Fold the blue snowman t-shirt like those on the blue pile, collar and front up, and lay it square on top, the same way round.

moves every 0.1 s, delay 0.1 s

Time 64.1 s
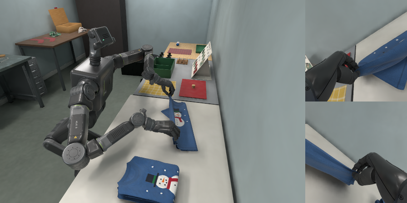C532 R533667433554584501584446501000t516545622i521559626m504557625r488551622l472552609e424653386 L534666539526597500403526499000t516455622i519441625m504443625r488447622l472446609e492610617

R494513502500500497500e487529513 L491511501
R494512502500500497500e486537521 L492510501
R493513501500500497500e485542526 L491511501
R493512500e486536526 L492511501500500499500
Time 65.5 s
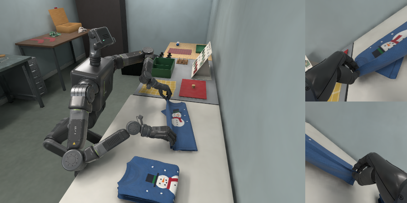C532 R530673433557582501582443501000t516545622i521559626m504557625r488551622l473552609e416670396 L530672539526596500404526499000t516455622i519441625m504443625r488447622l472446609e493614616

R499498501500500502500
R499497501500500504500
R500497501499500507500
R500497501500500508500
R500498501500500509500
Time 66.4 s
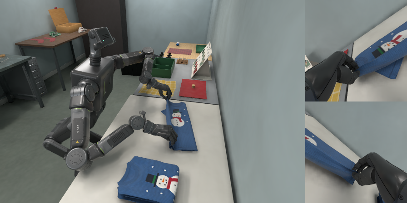C532 R530672433541591501591459501000t516545622i521559626m504557625r488551622l473552609e425664392 L530672539527596500404527499000t516455622i519441625m504443625r488447622l472446609e493614616

hold
hold
hold
Re501495497
Re501484490
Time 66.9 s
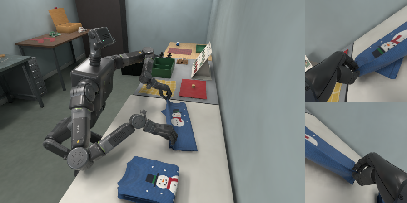C532 R530672433540592500592460501000t516545622i521559626m504557625r488551622l473552609e426663392 L530672539526596500404526499000t516455622i519441625m504443625r488447622l472446609e493614616

Re501473485
Re501469484
Re502471487
Re503473489 L499499501
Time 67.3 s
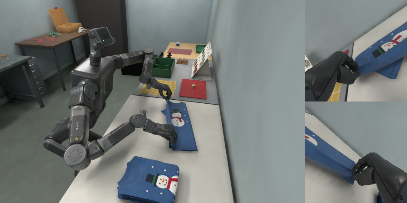C532 R530672433540592500592460501000t516545622i521559626m504557625r488551622l473552609e426652386 L530672539527596500404527499000t516455622i519441625m504443625r488447622l472446609e493614616

R500499500500500500500
Re502491497
hold
hold
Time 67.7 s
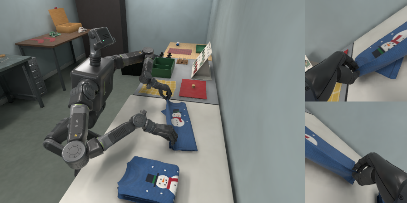C532 R530672433540592500592460501000t516545622i521559626m504557625r488551622l473552609e427647384 L530672539527596500404527499000t516455622i519441625m504443625r488447622l472446609e493614616

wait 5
R498500501 L498501501
R498502501500500501500 L497502501
R497505501 L496504501500500499500
R497507500 L495505500
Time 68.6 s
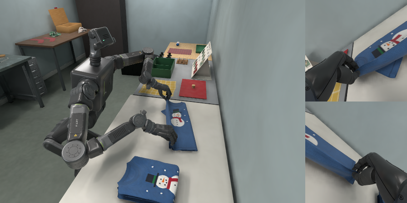C532 R530674433539592500592461500000t516545622i521559626m504557625r488551622l473552609e426648384 L529673539527596500404527500000t516455622i519441625m504443625r488447622l472446609e493615616

R495507500 L494506500500500499500
R494506500 L493505501
R493505501 L493506501500500499500
R493505501 L494506501
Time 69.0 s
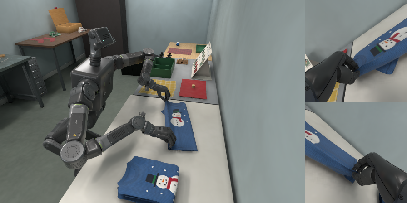C532 R527677433539592500592461500000t516545622i521559626m504557625r488551622l473552609e424648384 L527676539528596500404528500000t516455622i519441625m504443625r488447622l472446609e494617616

R492505501 L494506501500500499500
R492505501 L494505501
R491504501 L493506501500500499500
R491503500 L493506501
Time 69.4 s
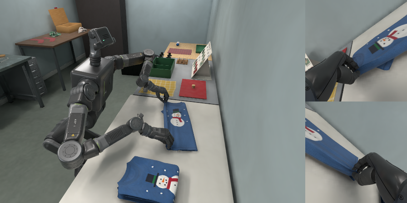C532 R524679433539592500592461500000t516545622i521559626m504557625r488551622l473552609e422647383 L525679539529596500404529500000t516455622i519441625m504443625r488447622l472446609e494619615

R491503500 L493505500
R491503501500500501500 L493504500
R491503501 L493504501
R491502501 L493504501
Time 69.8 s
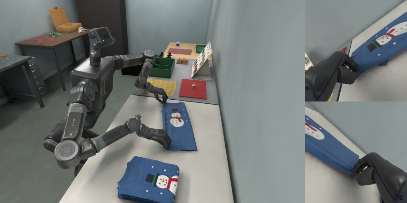C532 R522681433538593500593462500000t516545622i521559626m504557625r488551622l473552609e419645382 L522680539529596500404529500000t516455622i519441625m504443625r488447622l472446609e495621615

R492501501500500501500 L494504501
R494500501 L495502501
hold
hold
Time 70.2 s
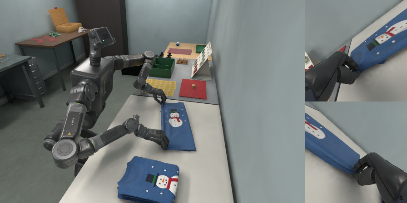C532 R519682433537593500593463500000t516545622i521559626m504557625r488551622l473552609e418643382 L521682539529596500404529500000t516455622i519441625m504443625r488447622l472446609e495622614

R499499500
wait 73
Rt502522489i498482493m501492496r500501500l500501500 Lt503479489i501517493m501507497r500499500l500499500
R500499500499500500500t500509496i499489496m501496498r499504500l500504500 Lt501492496i502510497m500503499r500496500l500496500
Rt499490501i500502499m500505500r500511500l500508500 Lt499510501i502498499m500494500r500489500l500491500
R500498500t499491502i500499499m500502500r500507500l500506500 L499498500t498510502i501499500m500497500r500493500l501493500
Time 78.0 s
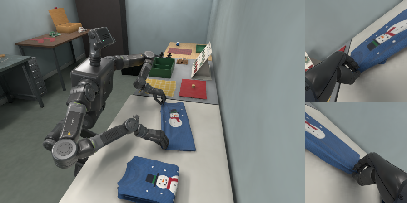C532 R520682432537593500593463501003t516541623i521559625m504559625r488558622l473558609e418643382 L521682539529596500404529500004t516459622i521441625m504440625r488441622l472440609e495622614

R499497501t499484502i500506499m500507500r500508500l500508500 Lt498517502i500492500m500492500r500491500l500491500
R498497501t499490502i500503500m500503500r500503500 L499497500t499509502i500496501m500497501r500497500l500496500
Rt500490500i500508500m500507500r500508500l500508500 L498498501t500509501i500492501m500493501r500493500l500492500
R498498501t500498500i500502500m500502500r500503500l500504500 L498498501t500502500i500498500m500498500r500497500l500497500
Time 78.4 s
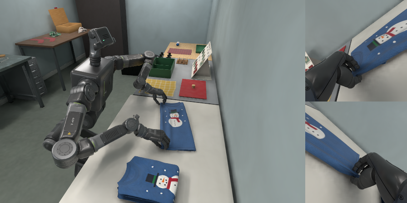C532 R519681432537593500593463501020t515528625i521563625m504563625r488563622l472565609e418643382 L520681539529596500404529500022t515472624i521435626m504435625r488435622l472433609e495621614

R497498501t500495500i500507500m500507500r500508500l500508500 L497498501t500506500i500493500m500493500r500493500l500492500
R496497501t500499500i500502500m500503500r500503500l500504500 L497497501t500501500i500499500m500499500r500499500l500499500
R496495501t500494500i500507500m500507500r500507500l500508500 L496495501t500506500i500494500m500494500r500494500l500494500
R495492501t500498500i500502500m500502500r500502500l500502500 L495493501t500502500i500499500m500499500r500498500l500499500
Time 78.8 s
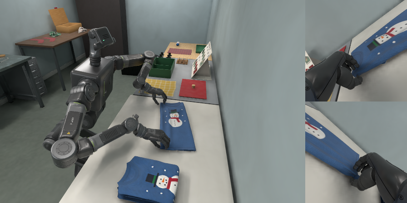C532 R518680433537593500593463501029t515525624i521569625m504569625r488570622l472572609e417642381 L520680539529596500404529500030t515476624i521430626m504430625r488430622l472428609e495621614

R494487501500500501500t500493500i500506500m500506500r500506500l500506500 L494488501499500502500t500506500i500495500m500494500r500494500l500494500
R495482501500500503500t500497500i500502500m500502500r500502500l500502500 L495484501499500504500t500502500i500499500m500499500r500499500l500499500
R497477500500500506500t500494500i500506500m500506500r500505500l500506500 L497478501500500506500t500506500i500494500m500495500r500495500l500495500
R499473500500501507500t500498500i500502500m500502500r500502500l500502500 L499474501500500507500t500502500i500498500m500499500r500499500l500499500
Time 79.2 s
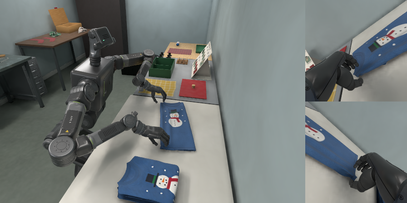C532 R516673432532595500595468500042t515519624i521575625m504575625r488575622l472578609e418638380 L518673539524597500403524500041t515481624i521425626m504425625r488424622l472423610e494617615

R502470500500501508500t500495500i500505500m500505500r500505500l500504500 L501470501500500508500t500505500i500495500m500495500r500495500l500495500
R504469502500500509500t500498500i500502500m500502500r500502500l500502500 L504470501500500509500t500501500i500499500m500498500r500498500l500498500
R505471502500499509500t500496500i500504500m500504500r500504500l500504500 L505471500500500509500t500504500i500496500m500495500r500496500l500495500
R506473501500499508500 L506473500500500508500r500497500
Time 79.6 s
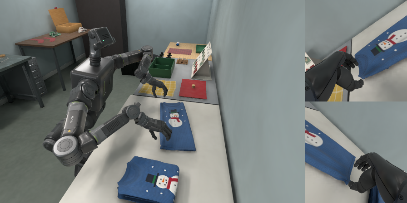C532 R518663433522598500598478500048t515516624i521578625m504579625r487579622l472581609e425639381 L519663539513599500401513499047t514484624i521422626m504422625r488422622l472419610e492609618

R506477501500500507500 L506477501500501507500e495484502
R506482501500500506500 L506482501500500506500e496486503
R503489501 L503489501500500503500
hold
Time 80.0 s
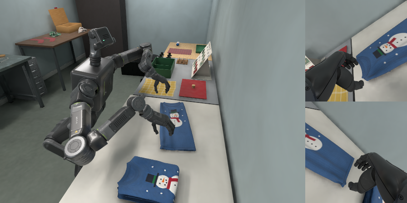C532 R520656433514599500599486501051t515514624i521580625m504580625r487581622l472583609e434640383 L521656539505600500400505500051t514486624i521420626m504419625r488419622l472417610e490604618

hold
hold
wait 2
L499501500499500501500
L497502498499501503500
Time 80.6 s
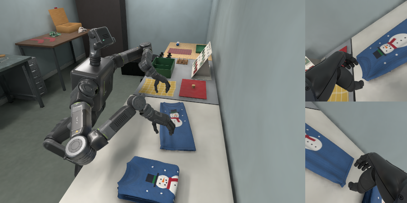C532 R520656433514599500599486500051t515514624i521580625m504580625r487581622l472583609e434640383 L521656539505600500400505500051t514486624i521420626m504419625r488419622l472417610e490604618

L496504496498501505500
L494505493498501506500
L492507491497502508500
L489509489495502511500e502501497
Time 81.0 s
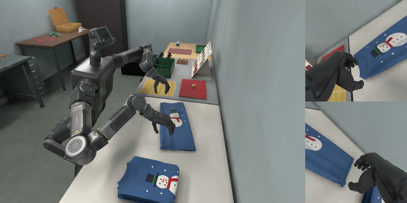C532 R520656433514599500599486500051t515514624i521580625m504580625r487581622l472583609e434640383 L519658536498600497400498501051t514486624i521420626m504419625r488419622l472417610e491605617

L487510487494502513500e502500498
L485509484493502515500e503501497
L484508481492503516500e504504496
L482507478490502518500e505507494
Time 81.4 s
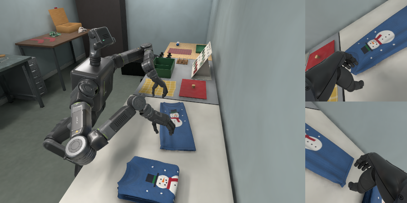C532 R520656433514599500599486500051t515514624i521580625m504580625r487581622l472583609e434640383 L512663529476596488403477506051t514486624i521420626m504419625r488419622l472417610e492606616

L481505476488501519500e505508493
L480501473486501521500e505508493
L480497470485500522500e505506494
L481492467483499523500e506508491
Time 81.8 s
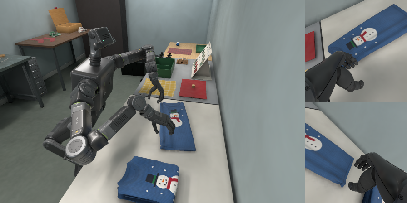C532 R520656433514599500599486500051t515514624i521580625m504580625r487581622l472583609e434640383 L504663517450582472413452514051t514486624i521420626m504419625r488419622l472417610e495609613

L483487464481497523500e506509491
L486482463479495524500e505509493
L492476462478493525500e505509492
L498471462477491526500e506510490
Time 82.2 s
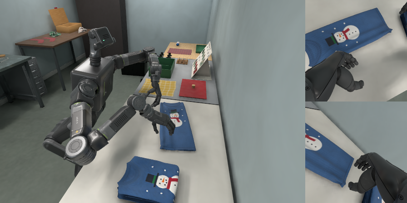C532 R520656433514599500599486500051t515514624i521580625m504580625r487581622l472583609e434640383 L498656501430551449432432526051t514486624i521420626m504419625r488419622l472417610e497612610

L506466461476488526500e506511490
L516463463476485526500e506512490
L527461465476483526500e506512488
L537462469476480527500e505514489
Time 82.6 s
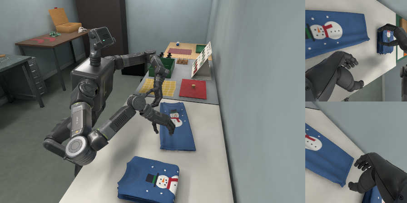C532 R520656433514599500599486500051t515514624i521580625m504580625r487581622l472583609e434640383 L502642486430511429449422538051t514486624i521420626m504419625r488419622l472417610e500616605

L547464473476476527500e505515488
L556469479478473528500e505516488
L565477485480472529500e505516487
L572487493483470530500e504516486
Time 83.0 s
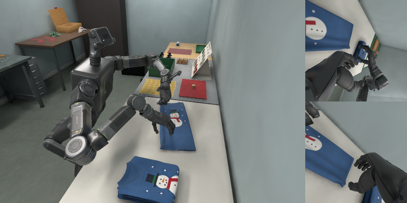C532 R520656433514599500599486500051t515514624i521580625m504580625r487581622l472583609e434640383 L527626475468460414467420550051t514486624i521420626m504419625r488419622l472417610e502622600

L576499500486468530500e503517486
L575506505487467531500e503517485
L562498500486469531500
L545487492485472530500
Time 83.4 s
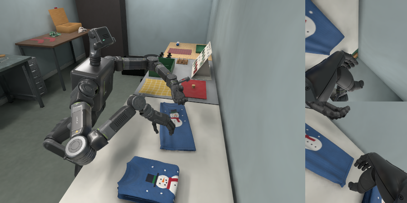C532 R520656433514599500599486500051t515514624i521580625m504580625r487581622l472583609e434640383 L556626475519443420477418553052t514486624i521420626m504419625r488419622l472417610e503628594

L532480489484473530500
L524485493484475532500
L518493497485476534500e503513469
L512501500486479535500e502512470
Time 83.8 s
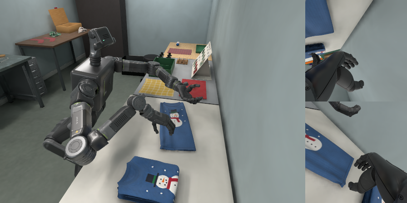C532 R520656432514599500599486500051t515514624i521580625m504580625r487581622l472583609e434640383 L571620473567447448490424564052t514486624i521420626m504419625r488419622l472417610e505633582

L506507502487485536500
L502507503486491537500
L496505503486496536500
L491504500487498536500e502485496
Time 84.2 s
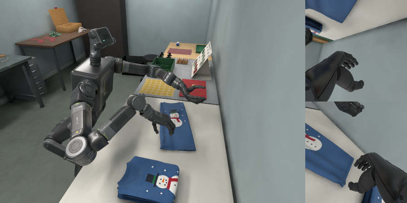C532 R520656432514599500599486500051t515514624i521580625m504580625r487581622l472583609e434640383 L575625474594482470512437577052t514486624i521420626m504419625r488419622l472417610e506633576

L486502498488499535500e502483496
L484506497490498535500e502484495
L491525503495494537500e502488493
L500542511501489539500e501490491
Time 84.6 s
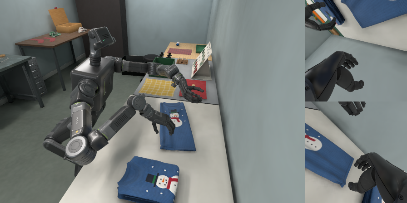C532 R519656433514599500599486500051t515514624i521580625m504580625r487581622l472583609e434640383 L570632474592530474536465586052t514486624i521420626m504419625r488419622l472417610e507627574

L502548516503487539500e501491489
L497542516503487537500e501490489
L493534516503487534500e500491489
L491526515502488532500e500492489
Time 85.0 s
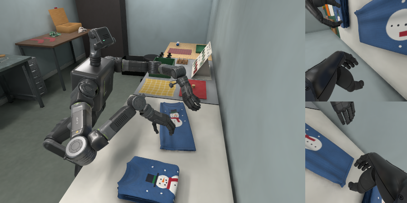C532 R520656433514599500599486500051t515514624i521580625m504580625r487581622l472583609e434640383 L569650479572569489535478591052t514486624i521420626m504419625r488419622l472417610e507623571

L489519513501489529500e500492490
L489515512501489527500e500493491
L489509511501490524500e500493491
L489505509500491522500e499494492
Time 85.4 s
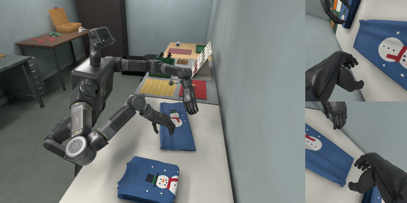C532 R520656433514599500599486500051t515514624i521580625m504580625r487581622l472583609e434640383 L564658485540592499527490596052t514486624i521420626m504419625r488419622l472417610e507620567

L490502508499492519500e499495493
L491499507499493517500e499495493
L492498506499494514500e501496493
L494497504499495512500e500497494
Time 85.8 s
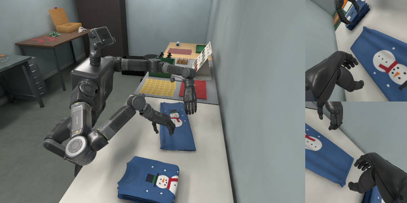C532 R520656433514599500599486500051t515514624i521580625m504580625r487581622l472583609e434640383 L559660487515599501518496598052t514486624i521420626m504419625r488419622l472417610e507618566

L495497503499496510500e500497494
L496497503500496508500
L496497503500497505500
L497497502500499503500
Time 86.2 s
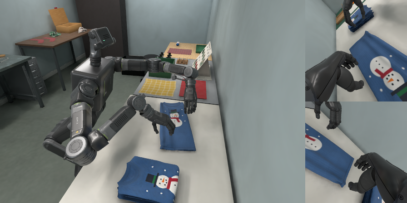C532 R520656433514599500599486500051t515514624i521580625m504580625r487581622l472583609e434640383 L557659488502600501513499599052t514486624i521420626m504419625r488419622l472417610e507617564

hold
hold
hold
R500499504500502500500
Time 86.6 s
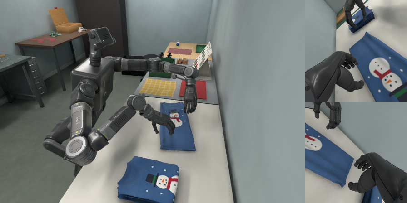C532 R520656433514599500599486500051t515514624i521580625m504580625r487581622l472583609e434640383 L557659488500600500512500599052t514486624i521420626m504419625r488419622l472417610e507617564

R500499507501505500500
R500498512502507500500
R500498515502509500500
R500499520502512500500
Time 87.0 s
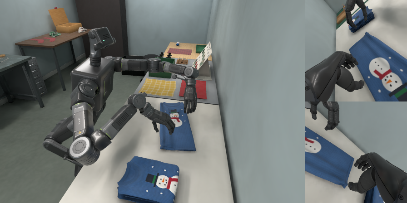C532 R520656436514599501599486491051t515514624i521580625m504580625r487581622l472583609e439643385 L557659488500600500512500599052t514486624i521420626m504419625r488419622l472417610e507617564

R500499523503514500500
R500499524503515501500
R500499524503515501500e532506518 L500499501499501500500
R500499524503515500500e531499517
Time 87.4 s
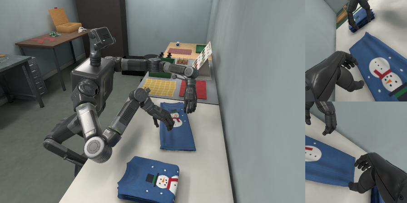C532 R520656446513599503594488469051t515514624i521580625m504580625r487581622l472583609e451647392 L557659488500600500513500599052t514486624i521420626m504419625r488419622l472417610e507617564

R500498524503515500500e531494517
R500498524503515500500e531492518
R501498524503515500500e530491519 L499499501500501500500
R501501524503515501500e529485517 L499500501
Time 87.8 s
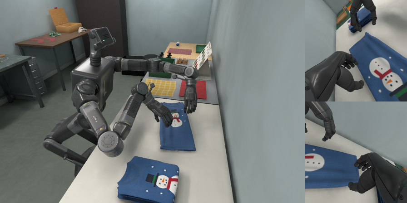C532 R520656455514599504587490451051t515514624i521580625m504580625r487581622l472583609e463644399 L557659488500600500514500599052t514486624i521420626m504419625r488419622l472417610e507617563

R501502524504515501500e527472513 L499501501
R500504524504515501500e525461511 L499503501
R500505523503516500500e524459513 L499504501
R499507523503516500500e523464517 L498507501500501500500
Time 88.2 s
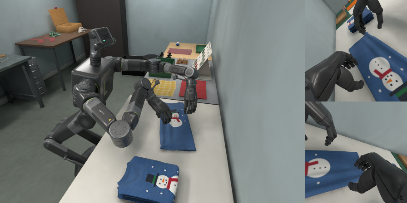C532 R521658464514599506575493434051t515514624i521580625m504580625r487581622l472583609e474631405 L557660488500600500514500599052t514486624i521420626m504419625r488419622l472417610e507618563

R500509523503515500500e522471521 L499508502
R500511523504515501500e521476525 L499510501
R500512524504515501500e520482526 L499510501
R500512523504515500500e518487527 L499511501500501499500
